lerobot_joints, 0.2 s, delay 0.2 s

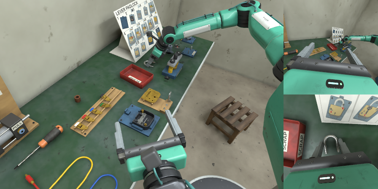R joints 96 80 -118 91 81 -44 -159, 586 -605 18, 42 -4 -91, -8 -100 1, 53. L joints 26 16 -7 133 -109 70 -6, 506 68 316, 42 -90 -7, -89 -43 15, 110. Torso joints 591. Base. Camera 478 344 675, 10 -71 -70, -98 -21 7
{"right_j1.pos": 95.6, "right_j2.pos": 80.0, "right_j3.pos": -117.9, "right_j4.pos": 91.4, "right_j5.pos": 80.5, "right_j6.pos": -44.1, "right_j7.pos": -158.8, "right_grip.pos": 48, "left_j1.pos": 25.8, "left_j2.pos": 16.0, "left_j3.pos": -7.2, "left_j4.pos": 132.8, "left_j5.pos": -109.0, "left_j6.pos": 69.6, "left_j7.pos": -5.8, "left_grip.pos": 100, "t1.pos": 591.3, "forward.pos": 0.0, "left.pos": 0.0, "turn_left.pos": 0.0}

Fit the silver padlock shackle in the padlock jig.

{"right_j1.pos": 98.6, "right_j2.pos": 81.9, "right_j3.pos": -114.8, "right_j4.pos": 93.4, "right_j5.pos": 81.1, "right_j6.pos": -50.3, "right_j7.pos": -160.1, "right_grip.pos": 39, "left_j1.pos": 25.7, "left_j2.pos": 16.0, "left_j3.pos": -7.1, "left_j4.pos": 132.8, "left_j5.pos": -108.9, "left_j6.pos": 69.6, "left_j7.pos": -5.8, "left_grip.pos": 100, "t1.pos": 591.4, "forward.pos": 0.0, "left.pos": 0.0, "turn_left.pos": 0.0}
